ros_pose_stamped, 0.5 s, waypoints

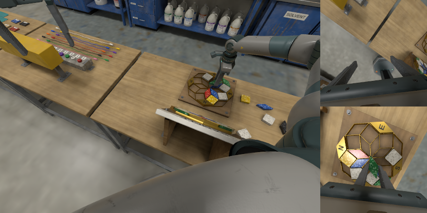R 574 -573 81, 0 0 -100, 84 -54 0, 36. L 621 173 469, 0 0 -100, 0 -100 0, 128. Base. Head -20 57. Camera 122 -26 734, 51 -19 -84, -34 -94 0
right_pose: {position: {x: 0.5737, y: -0.5730, z: 0.0808}, orientation: {x: -0.879, y: -0.477, z: -0.001, w: 0.001}}
right_gripper: {position: 0.0361}
left_pose: {position: {x: 0.6213, y: 0.1733, z: 0.4695}, orientation: {x: -1.000, y: 0.000, z: 0.001, w: 0.001}}
left_gripper: {position: 0.1280}
base: {forward: 0.0000, left: 0.0000, turn_left: 0.000}
head: {pan: -0.349, tilt: 0.994}

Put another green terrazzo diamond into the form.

right_pose: {position: {x: 0.6920, y: -0.5431, z: 0.0750}, orientation: {x: -0.839, y: -0.544, z: -0.002, w: -0.002}}
right_gripper: {position: 0.0005}
left_pose: {position: {x: 0.6213, y: 0.1739, z: 0.4693}, orientation: {x: -1.000, y: 0.000, z: 0.001, w: 0.000}}
base: {forward: -0.0003, left: -0.0004, turn_left: 0.000}
head: {pan: -0.348, tilt: 0.993}
